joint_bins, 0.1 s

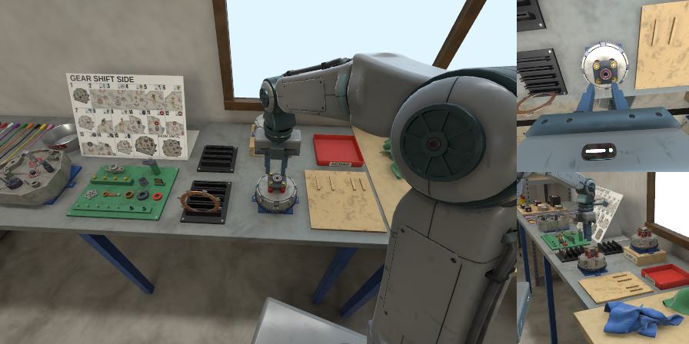R joints -21 18 21 100 -7 64 27, 435 291 157, -1 -1 -100, 29 -96 1, 31. Torso joints 425. Base. Head 21 46. Camera -1 178 617, 65 24 -72, 35 -94 0

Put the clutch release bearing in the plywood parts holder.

128 131 127 128 127 125 128 72 128 128 128 128 128 128
